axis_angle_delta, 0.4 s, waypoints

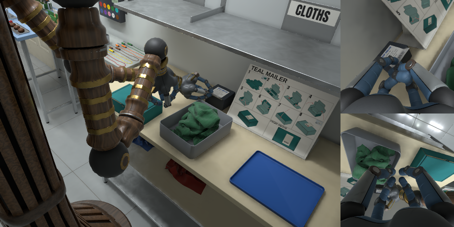R 479 -157 1062, 28 8 -96, 46 86 20, 20, tips 0 -20 179, 19 0 179, 0 20 179, -20 0 178. L 825 -178 951, 69 -62 -38, -56 -78 27, 0, tips 0 -20 150, 8 -1 177, 0 23 110, -8 0 177. Base. Camera -245 -776 1733, 62 50 -61, 65 -76 4

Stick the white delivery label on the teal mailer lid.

right position: 0.0 0.0 0.0; rotation: -1.00 -0.01 -0.03 0.1; gripper: 2.0; thumb: 0.0 0.0 0.0; index: 0.0 0.0 0.0; middle: 0.0 0.0 0.0; ring: 0.0 0.0 0.0
left position: 0.5 0.0 1.5; rotation: 0.11 0.99 0.01 3.1; thumb: 0.0 -0.7 -0.8; index: -0.6 0.1 -0.4; middle: 0.0 0.3 0.0; ring: 0.6 0.0 -0.4
base: 0.0 0.0 0.0
